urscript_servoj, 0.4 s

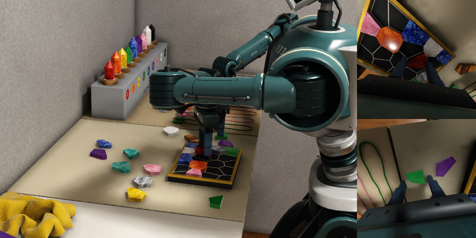R joints 87 74 -110 130 -106 73 46, 319 -293 31, 0 0 -100, -21 98 -1, 55. L joints 85 0 -101 99 -97 80 -53, 325 -82 50, -1 0 -100, 46 -89 0, 49. Torso joints 391. Base. Camera 17 1420 715, 24 -91 -35, -96 -26 3
servoj([1.5146, 1.3001, -1.9273, 2.2636, -1.8583, 1.2717, 0.8035]) # right
rq_move(127) # right
servoj([1.4780, 0.0083, -1.7668, 1.7330, -1.6864, 1.3890, -0.9252]) # left
rq_move(142) # left
set_torso([0.391])
set_base([0.000, 0.000, 0.0000])

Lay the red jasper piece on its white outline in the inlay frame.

servoj([1.4877, 1.2971, -1.9388, 2.2556, -1.8916, 1.2399, 0.8102]) # right
rq_move(171) # right
servoj([1.4581, 0.0032, -1.7873, 1.7216, -1.7071, 1.3717, -0.9289]) # left
rq_move(107) # left
